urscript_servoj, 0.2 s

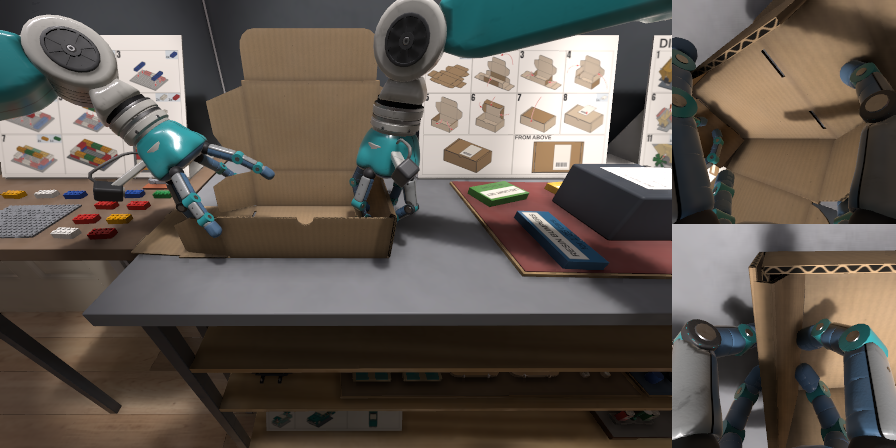R joints 80 29 -84 81 86 -71 23, 483 -62 33, 1 8 -100, 71 70 6, 33, tips 0 -26 121, 21 0 119, 0 21 119, -26 0 121. L joints 45 45 -42 91 88 -72 -43, 485 161 51, 1 -58 -81, -13 81 -58, 121, tips 0 60 126, 79 0 120, 0 -74 123, -75 0 122. Torso joints 431. Base. Head 0 36. Camera 163 1 240, 81 0 -58, 0 -100 0
servoj([1.4015, 0.5084, -1.4679, 1.4191, 1.5041, -1.2479, 0.4086]) # right
rq_move(188) # right
set_thumb([0.000, -0.026, 0.121]) # right
set_index([0.021, 0.000, 0.119]) # right
set_middle([0.000, 0.021, 0.119]) # right
set_ring([-0.026, 0.000, 0.121]) # right
servoj([0.7880, 0.7891, -0.7389, 1.5922, 1.5376, -1.2493, -0.7467]) # left
rq_move(11) # left
set_thumb([0.000, 0.060, 0.126]) # left
set_index([0.079, 0.000, 0.120]) # left
set_middle([0.000, -0.074, 0.123]) # left
set_ring([-0.075, 0.000, 0.122]) # left
set_torso([0.431])
set_base([0.000, 0.000, 0.0000])
set_head([0.0012, 0.6200])

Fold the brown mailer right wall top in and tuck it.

servoj([1.3911, 0.5590, -1.4716, 1.4701, 1.4983, -1.2538, 0.4083]) # right
rq_move(219) # right
set_thumb([0.000, -0.006, 0.111]) # right
set_index([-0.002, 0.000, 0.106]) # right
set_middle([0.000, -0.001, 0.106]) # right
set_ring([0.003, 0.000, 0.104]) # right
servoj([0.7620, 0.7570, -0.7540, 1.5949, 1.5155, -1.2146, -0.7333]) # left
rq_move(0) # left
set_thumb([0.000, 0.074, 0.122]) # left
set_index([0.073, 0.000, 0.122]) # left
set_ring([-0.073, 0.000, 0.123]) # left
set_head([0.0022, 0.6189])
